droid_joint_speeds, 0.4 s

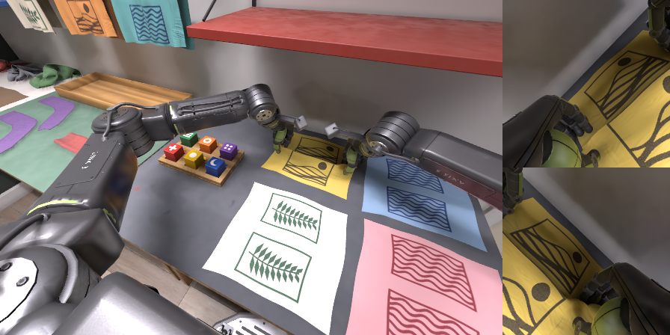R joints 89 24 -89 88 -124 71 -118, 588 -44 14, 1 0 -100, 99 14 1, 26, tips 15 29 123, 21 67 125, 4 75 125, -12 70 122, -27 72 109. L joints 83 41 -81 92 60 -65 43, 595 159 14, 1 -1 -100, -98 22 -2, 26, tips 16 -29 123, 21 -69 125, 4 -73 125, -12 -69 122, -28 -70 109. Torso joints 276. Base. Head 25 45. Camera 96 35 428, 64 30 -71, 42 -91 0

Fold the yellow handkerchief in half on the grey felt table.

[0.00, 0.00, 0.00, -0.01, 0.00, 0.00, 0.00, 0.56, 0.000, -0.015, 0.002, 0.000, 0.009, -0.001, 0.000, 0.000, 0.000, 0.000, 0.003, 0.000, 0.000, 0.003, 0.000, 0.00, 0.00, 0.00, -0.01, 0.00, 0.00, 0.00, 0.55, -0.002, 0.017, 0.000, 0.001, -0.003, 0.000, 0.000, -0.003, 0.000, 0.000, -0.004, 0.000, 0.000, -0.004, 0.000, 0.000, 0.000, 0.000, 0.000, 0.00, 0.00]
